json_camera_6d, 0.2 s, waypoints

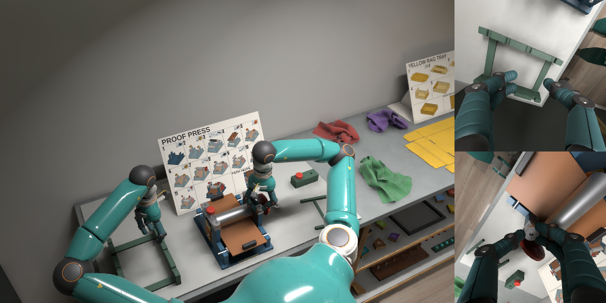R 110 184 1391, 0 77 64, -94 -22 27, 14, tips 0 -16 145, 12 15 146, -12 15 146. L -229 255 1274, 1 78 62, 70 43 -56, 42, tips 0 30 146, 12 -29 146, -12 -29 146. Base. Camera 1177, 0 -78 -63
{"right": {"position": [0.110, 0.184, 1.391], "rotation": [-0.349, 0.595, -0.724, -0.937, -0.222, 0.269], "gripper": 0.014, "thumb": [0.000, -0.016, 0.145], "index": [0.012, 0.015, 0.146], "middle": [-0.012, 0.015, 0.146]}, "left": {"position": [-0.229, 0.255, 1.274], "rotation": [0.710, -0.446, 0.545, 0.704, 0.433, -0.563], "gripper": 0.042, "thumb": [0.000, 0.030, 0.146], "index": [0.012, -0.029, 0.146], "middle": [-0.012, -0.029, 0.146]}, "base": [0.000, 0.000, 0.000]}

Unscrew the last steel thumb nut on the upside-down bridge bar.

{"right": {"position": [0.110, 0.183, 1.391], "rotation": [-0.099, 0.631, -0.769, -0.995, -0.066, 0.074], "gripper": 0.016, "thumb": [0.000, -0.018, 0.145], "index": [0.012, 0.017, 0.146], "middle": [-0.012, 0.017, 0.146]}, "left": {"position": [-0.229, 0.255, 1.274], "rotation": [0.710, -0.446, 0.545, 0.704, 0.433, -0.563], "gripper": 0.042, "thumb": [0.000, 0.030, 0.146], "index": [0.012, -0.029, 0.146], "middle": [-0.012, -0.029, 0.146]}, "base": [0.000, 0.000, 0.000]}
